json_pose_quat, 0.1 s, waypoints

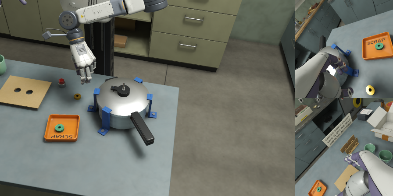R 483 -177 1155, 57 59 -58, 49 -80 -33, 96, tips 15 -12 123, 21 106 124, 4 106 125, -13 107 122, -28 104 102. L 547 101 937, 0 0 -100, -75 -66 0, 40, tips 15 -19 125, 24 -74 125, 6 -75 125, -10 -41 66, -21 -39 60. Camera 1412 413 1777, -69 -3 -72, -14 99 9
{"right": {"position": [0.483, -0.177, 1.155], "rotation": [0.264, -0.872, -0.169, -0.377], "gripper": 0.096, "thumb": [0.015, -0.012, 0.123], "index": [0.021, 0.106, 0.124], "middle": [0.004, 0.106, 0.125], "ring": [-0.013, 0.107, 0.122], "little": [-0.028, 0.104, 0.102]}, "left": {"position": [0.547, 0.101, 0.937], "rotation": [0.001, -0.911, 0.412, -0.001], "gripper": 0.040, "thumb": [0.015, -0.019, 0.125], "index": [0.024, -0.074, 0.125], "middle": [0.006, -0.075, 0.125], "ring": [-0.010, -0.041, 0.066], "little": [-0.021, -0.039, 0.060]}}

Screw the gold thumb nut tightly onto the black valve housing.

{"right": {"position": [0.482, -0.177, 1.155], "rotation": [0.264, -0.871, -0.170, -0.377]}, "left": {"position": [0.540, 0.079, 0.894], "rotation": [-0.003, -0.941, 0.339, -0.001], "gripper": 0.041, "index": [0.024, -0.074, 0.126], "ring": [-0.010, -0.040, 0.066], "little": [-0.022, -0.039, 0.059]}}
